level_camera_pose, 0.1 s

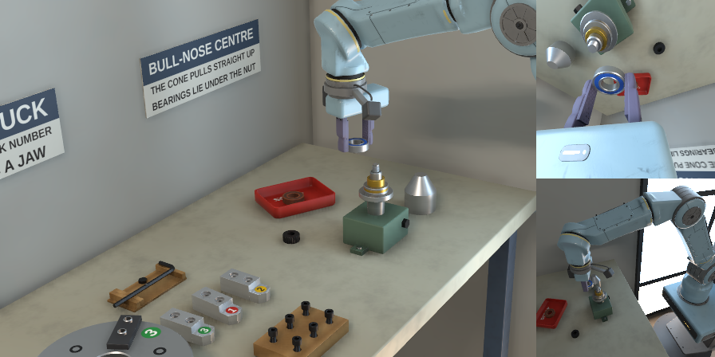R 106 503 1315, 0 100 0, -83 0 -56, 41. Camera 680, -2 39 92, 100 5 0
R526626579500600500417500444041

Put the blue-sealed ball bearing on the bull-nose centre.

R533623574500600500417500444031
